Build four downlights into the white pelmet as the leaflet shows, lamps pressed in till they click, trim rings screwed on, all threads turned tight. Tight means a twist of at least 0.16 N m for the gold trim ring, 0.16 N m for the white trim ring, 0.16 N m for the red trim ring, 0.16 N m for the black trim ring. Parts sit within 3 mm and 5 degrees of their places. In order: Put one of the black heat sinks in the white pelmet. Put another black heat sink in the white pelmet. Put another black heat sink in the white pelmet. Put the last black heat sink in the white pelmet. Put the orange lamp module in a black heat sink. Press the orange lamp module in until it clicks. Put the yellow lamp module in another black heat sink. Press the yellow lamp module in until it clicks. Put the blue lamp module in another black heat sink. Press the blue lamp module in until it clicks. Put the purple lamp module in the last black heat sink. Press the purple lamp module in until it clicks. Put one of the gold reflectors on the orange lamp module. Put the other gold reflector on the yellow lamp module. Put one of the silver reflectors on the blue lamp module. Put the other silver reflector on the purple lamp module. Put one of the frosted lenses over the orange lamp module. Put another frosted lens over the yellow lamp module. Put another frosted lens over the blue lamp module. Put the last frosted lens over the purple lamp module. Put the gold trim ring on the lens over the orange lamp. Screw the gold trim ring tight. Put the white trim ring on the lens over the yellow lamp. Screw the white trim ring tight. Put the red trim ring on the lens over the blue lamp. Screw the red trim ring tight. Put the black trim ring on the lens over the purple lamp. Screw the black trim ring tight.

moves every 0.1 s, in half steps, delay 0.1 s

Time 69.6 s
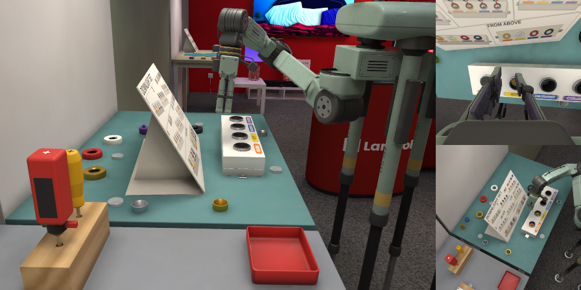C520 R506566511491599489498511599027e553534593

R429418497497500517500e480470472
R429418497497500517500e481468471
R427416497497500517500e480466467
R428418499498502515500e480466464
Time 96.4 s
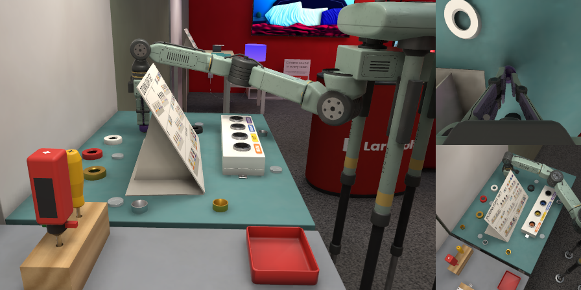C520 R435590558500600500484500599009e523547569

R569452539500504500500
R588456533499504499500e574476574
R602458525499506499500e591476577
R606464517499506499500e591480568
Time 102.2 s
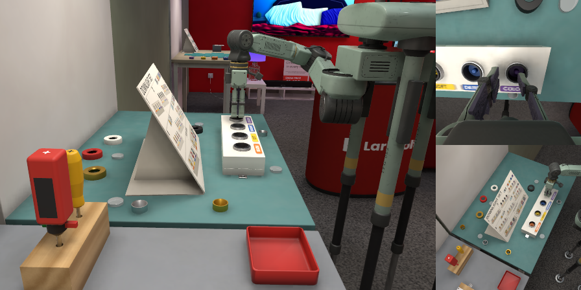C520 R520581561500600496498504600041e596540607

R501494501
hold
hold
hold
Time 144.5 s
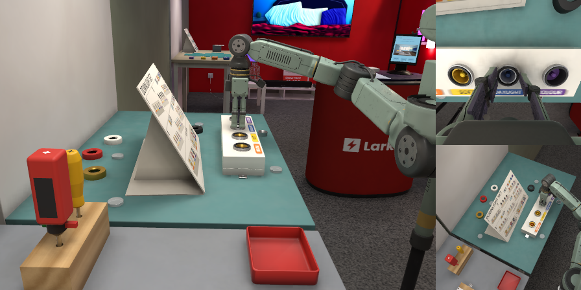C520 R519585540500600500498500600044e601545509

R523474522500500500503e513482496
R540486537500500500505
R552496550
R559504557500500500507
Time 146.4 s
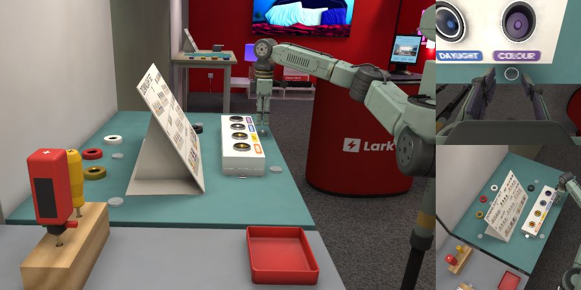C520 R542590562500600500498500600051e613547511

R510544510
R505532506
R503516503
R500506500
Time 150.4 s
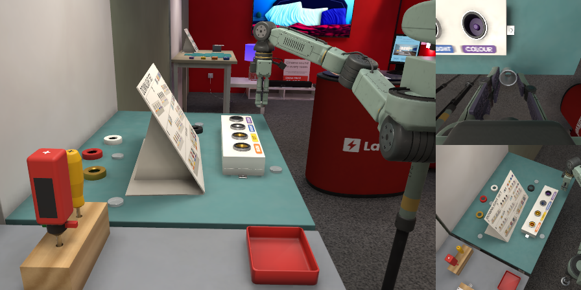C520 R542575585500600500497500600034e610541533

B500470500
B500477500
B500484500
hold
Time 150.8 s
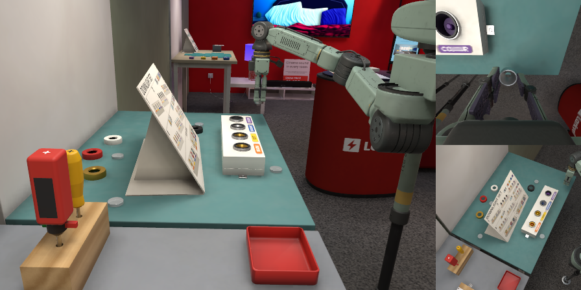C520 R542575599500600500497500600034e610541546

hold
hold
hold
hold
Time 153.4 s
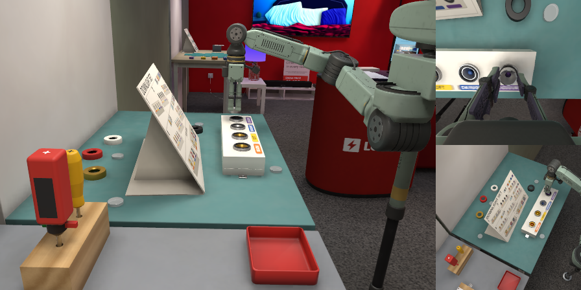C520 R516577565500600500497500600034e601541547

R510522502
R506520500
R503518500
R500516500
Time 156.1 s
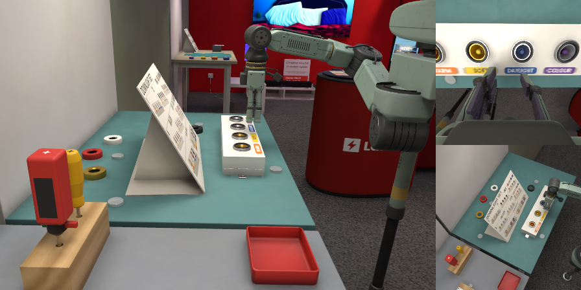C520 R532578529500600501498499600048e618535545

R538512402e516494496
R533518401e507492496
R531524398e496490496
R526528399e486490497
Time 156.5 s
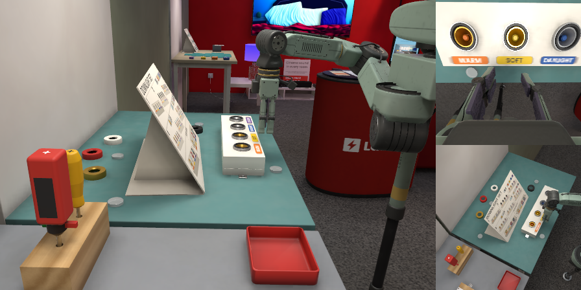C520 R539581509499600501498499600051e622533544

R522530403
R516526417e464508506
R512520437e461524511
R506512462e471524510
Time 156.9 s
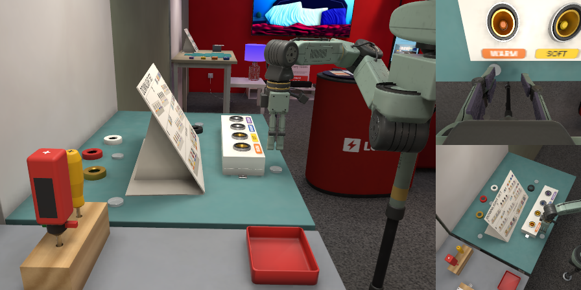C520 R543586491500600501498499600051e617531544

R504508477
hold
hold
R499500499
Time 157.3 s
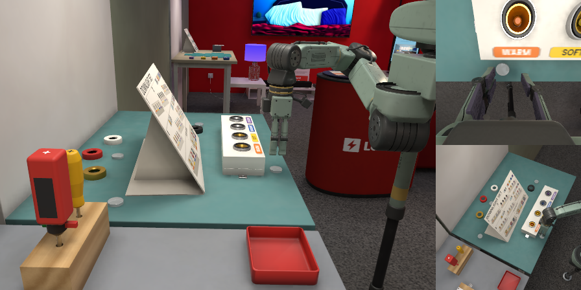C520 R544588487500600501498499600051e613534545

hold
hold
hold
R502512496
R502526490
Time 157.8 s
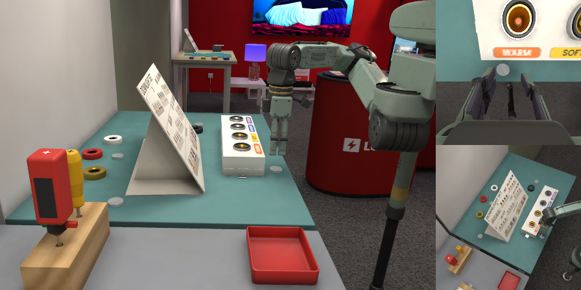C520 R544588487500600500498500600051e613534545

R503544483
R502550482
R503544486
R503532494e496506501
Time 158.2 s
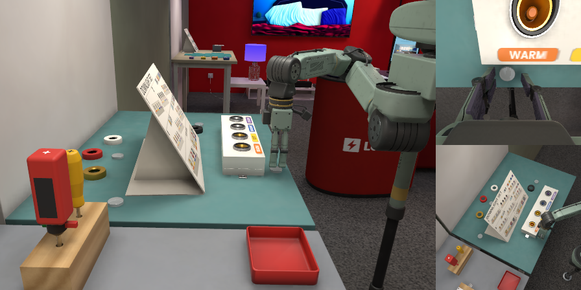C520 R545597484500600500498500600051e610536546

R501518499e500502500
R500510500
hold
hold
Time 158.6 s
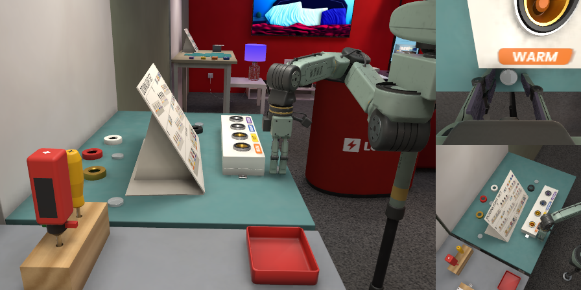C520 R545600483500600500498500600051e610538546

R500500500499500499479
hold
R500500500500500500500
hold
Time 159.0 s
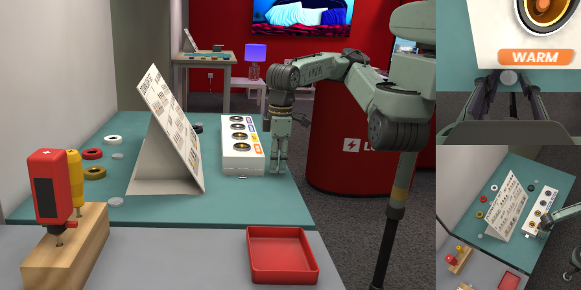C520 R545600483500600500498500600041e610538546

R500500500
hold
hold
R500500500500500500493
R500500500500500500504
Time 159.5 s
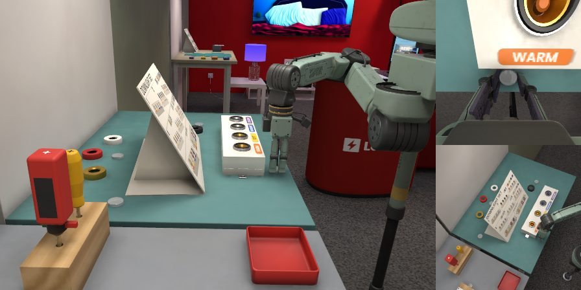C520 R545600483500600500498500600034e610538546

hold
hold
hold
R500484500
R500466500
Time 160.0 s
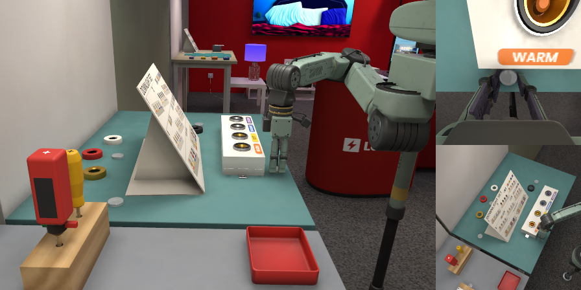C520 R545600483500600500498500600034e610538546

R500444500
R500432500e506470489
R497418500e505464487
R489412502e496462484
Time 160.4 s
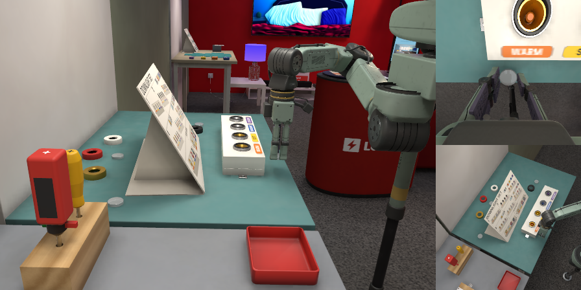C520 R545588483500600500498500600034e611534545

R459434511e472472488
R426468520e447484490
R404494523e431494490
R403506525e432500489
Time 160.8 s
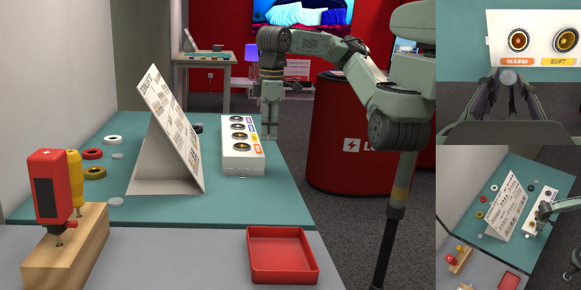C520 R535577486501600500498500600034e606528543

R419510521e445504491
R439512516e459506494
R461510511e475504496
R480506505
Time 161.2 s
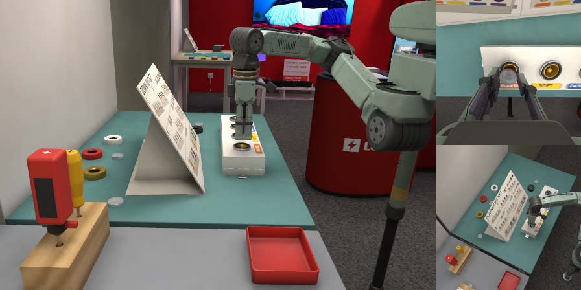C520 R519579490501600500498500600034e594529541

R491502503
hold
hold
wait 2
R506510500
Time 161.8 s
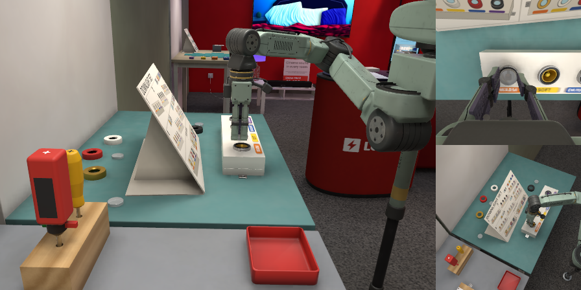C520 R518579490500600500498500600034e592529540

R513520502
R514526501
R508522500
R503516500
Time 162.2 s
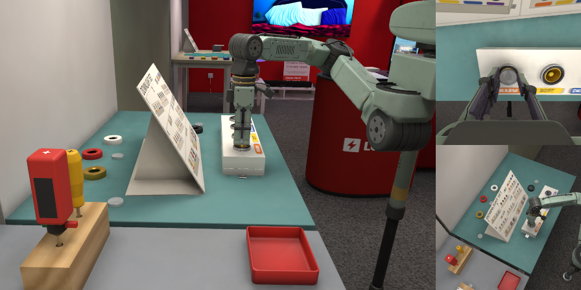C520 R520583490500600500498500600034e593531541

R501510501
hold
hold
hold
R499500499500500500510
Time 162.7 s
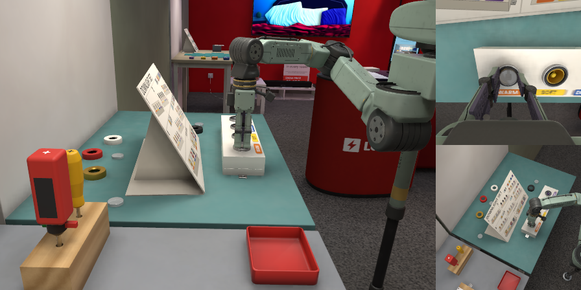C520 R520585490500600500498500600034e594532542

hold
R500500500
hold
hold
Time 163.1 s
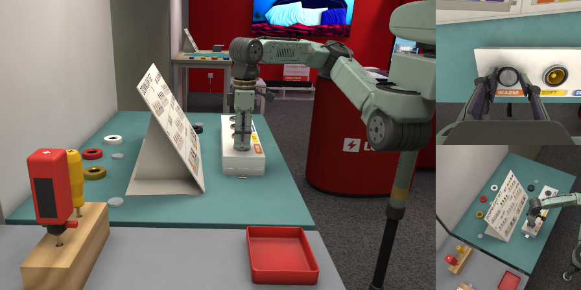C520 R520585490500600500498500600044e594532542

hold
R494484500500500500503
R487470501500500500506
R484470501e490482490
R486482502
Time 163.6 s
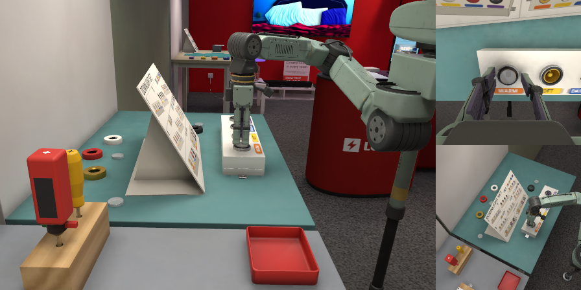C520 R518581490500600500498500600050e593531541

R490490501
R497496500
hold
hold
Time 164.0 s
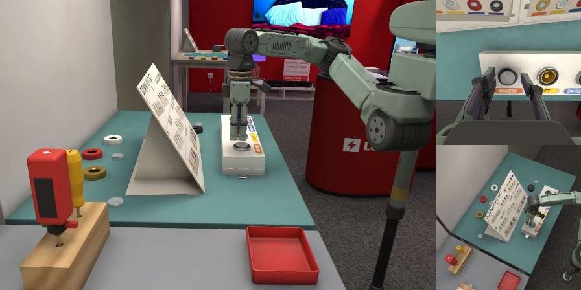C520 R517579490500600500498500600050e591529540

B500501500
B500504500
B500511500
B500520500
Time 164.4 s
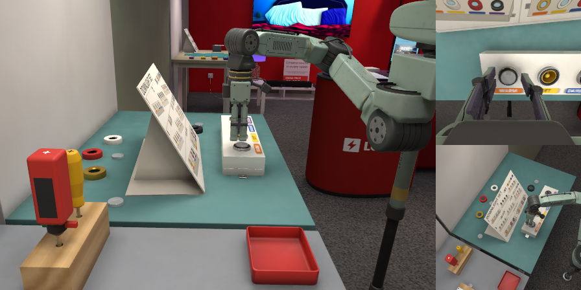C520 R517579490500600500498500600051e592529540

B500528500
B500533500
B499537501
B499540501
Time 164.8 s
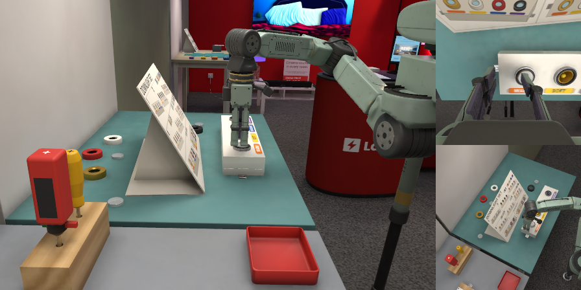C520 R517579478500600500498500600051e592529530

B500540500
B500538500
B500534500
B500530500
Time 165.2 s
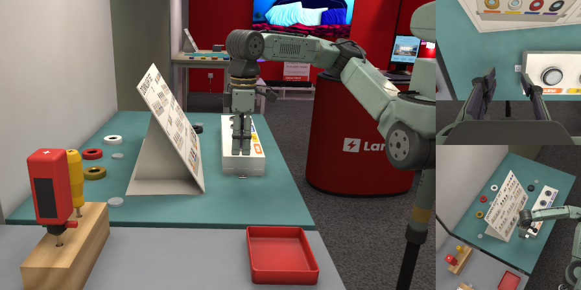C520 R517579461500600500498500600051e592529513

R500500500 B500524500
B500516500
B500508500
hold
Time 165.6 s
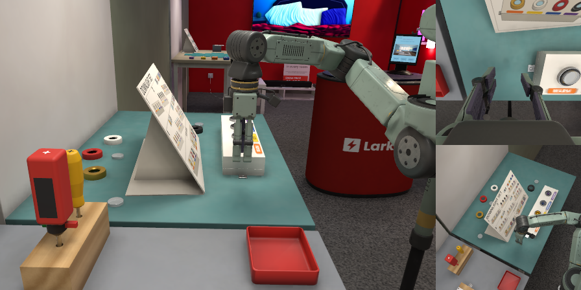C520 R518579452500600500498500600051e592529503

hold
hold
hold
R488492490500504500500
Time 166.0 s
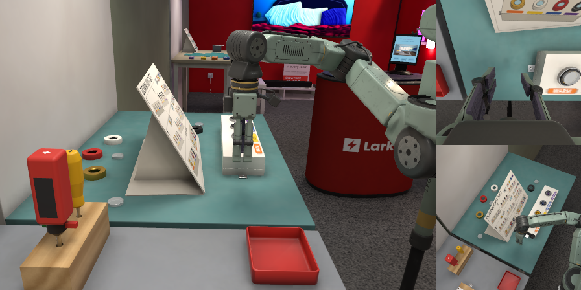C520 R518579452500600500498500600051e592529502

R472484479499510501500e465506492
R456474467497518503500e447510487
R443466460497522503500e437498476
R431458452498526504500e434476461
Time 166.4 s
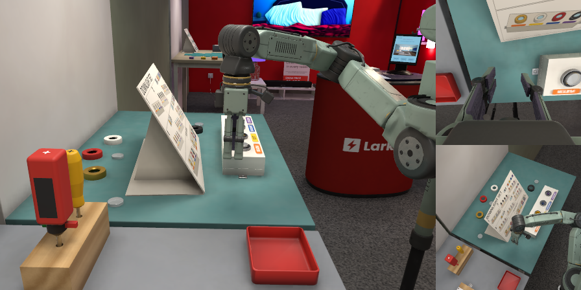C520 R511575447499600498507502600051e586530501

R423454443497530506500e425484455
R419452439497532506500e418496450
R417452440496530504500
R419454445497530506500
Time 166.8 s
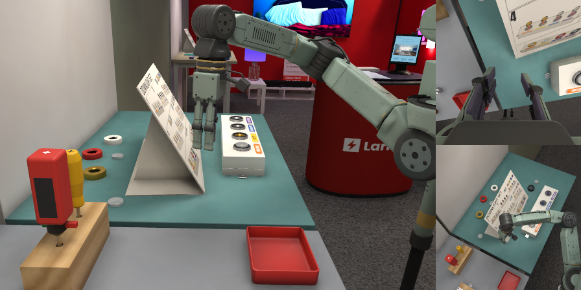C520 R495566436496600497527504596051e570528491

R416454444497532506500
R411462446497534506500e426496426
R406472448497534503500e422504416
R400492459500534500500
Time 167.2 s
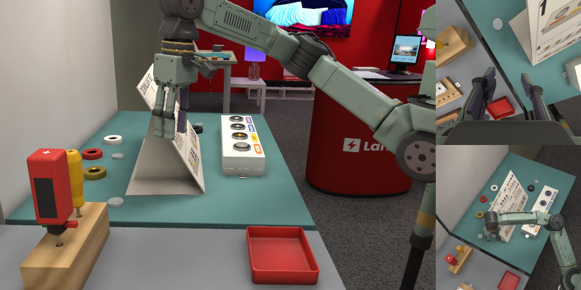C520 R478557424493600496549507587050e555525477

R398510472503534497500
R399532488503534494500
R405552504505534493500
R421570524504534496500
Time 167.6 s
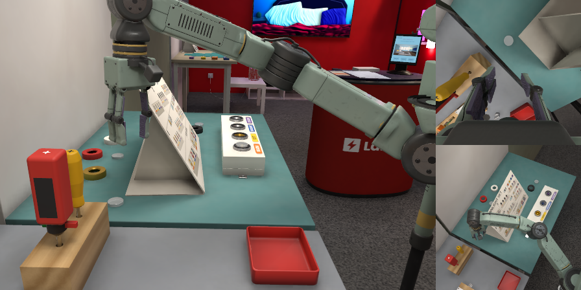C520 R457560419497600498569504573051e540528456

R439580537504532499500
R464588547510532505500e491532514
R487590545515530508500e508524553
R504578537517526509500e515518566
